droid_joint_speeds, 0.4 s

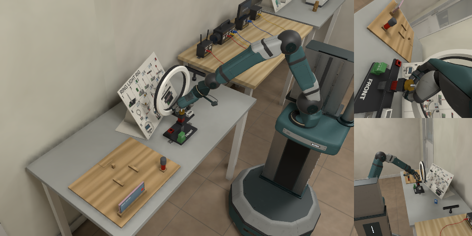R joints 57 24 108 4 -36, 374 -504 140, -19 -36 -91, 87 -49 1, 31, tips 15 23 124, 21 69 125, 4 68 125. Torso joints 519. Base. Camera 1395 180 1148, -62 -43 -65, -59 80 3

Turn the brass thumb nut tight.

[0.00, 0.00, 0.00, 0.00, 0.00, 0.91, 0.008, 0.083, -0.030, -0.002, -0.056, -0.020, 0.001, -0.031, -0.011, 0.000, 0.000, 0.000, 0.000]
